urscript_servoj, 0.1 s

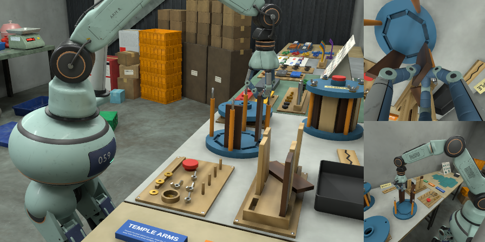R joints -30 33 80 -6 59 32, 494 282 189, 2 0 -100, 100 1 2, 4, tips 0 -15 145, 4 6 143, -5 6 143. Torso joints 271. Base. Camera 698 -905 516, -36 87 -33, 92 38 0
servoj([-0.5226, 0.5693, 1.3963, -0.1001, 1.0363, 0.5543])
rq_move(247)
set_thumb([0.000, -0.015, 0.145])
set_index([0.004, 0.006, 0.143])
set_middle([-0.005, 0.006, 0.143])
set_torso([0.271])
set_base([0.000, 0.000, 0.0000])

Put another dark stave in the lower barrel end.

servoj([-0.5195, 0.5819, 1.4148, -0.1001, 1.0006, 0.5539])
rq_move(185)
set_thumb([0.000, 0.018, 0.121])
set_index([-0.028, -0.016, 0.106])
set_middle([0.027, -0.016, 0.109])
set_base([0.000, 0.000, -0.0002])
